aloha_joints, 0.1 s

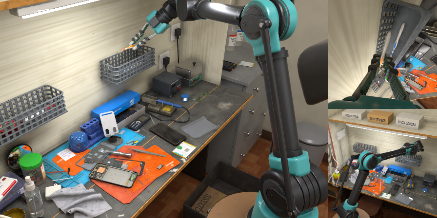R joints -15 29 99 41 71 45, 935 319 326, 15 68 -71, -55 -54 -64, 10. Camera -313 411 795, 83 -15 -53, -16 -99 2
[-0.262, 0.512, 1.721, 0.717, 1.238, 0.785, 0.08]

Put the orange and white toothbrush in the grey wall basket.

[-0.268, 0.531, 1.724, 0.694, 1.250, 0.804, 0.00]
